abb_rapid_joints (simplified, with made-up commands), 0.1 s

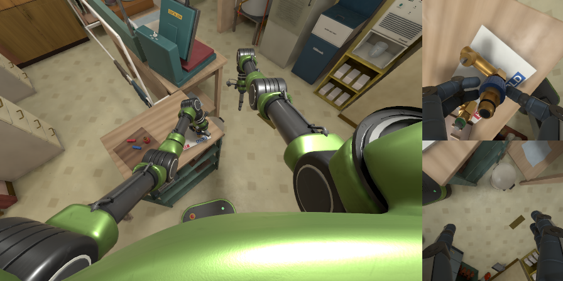R joints 10 57 21 1 -113 2, 689 -328 166, 10 -2 -100, 97 -21 10, 126, tips 0 -75 146, 12 74 147, -12 74 147. L joints -27 33 47 26 -90 70, 577 -52 57, 15 15 -98, -68 -70 -21, 37, tips 0 28 129, 12 -27 130, -12 -27 131. Torso joints 795. Base. Camera 97 -16 919, 42 -10 -90, -23 -97 0
T_ROB_R: MoveAbsJ [10.2,56.9,21.4,1.3,-112.5,1.8], v10, fine, tool0;
T_ROB_R: g_MoveTo 126.1;
T_ROB_R: Set_thumb [0.0,-74.8,145.6];
T_ROB_R: Set_index [11.5,73.6,146.7];
T_ROB_R: Set_middle [-11.5,73.6,146.7];
T_ROB_L: MoveAbsJ [-26.7,33.3,47.5,26.4,-89.6,70.4], v10, fine, tool0;
T_ROB_L: g_MoveTo 37.3;
T_ROB_L: Set_thumb [0.0,27.7,129.5];
T_ROB_L: Set_index [11.5,-26.8,130.3];
T_ROB_L: Set_middle [-11.5,-26.7,130.7];
Set_torso [795.1];
Set_base [0.0,0.0,0.0];

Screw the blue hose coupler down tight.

T_ROB_R: MoveAbsJ [10.2,57.1,21.2,1.3,-112.4,1.8], v10, fine, tool0;
T_ROB_L: MoveAbsJ [-26.6,29.8,53.4,27.7,-75.8,101.9], v300, fine, tool0;
T_ROB_L: g_MoveTo 36.7;
T_ROB_L: Set_thumb [0.0,26.9,129.4];
T_ROB_L: Set_index [11.5,-26.5,130.2];
T_ROB_L: Set_middle [-11.5,-26.4,130.6];
Set_base [0.1,0.0,0.0];
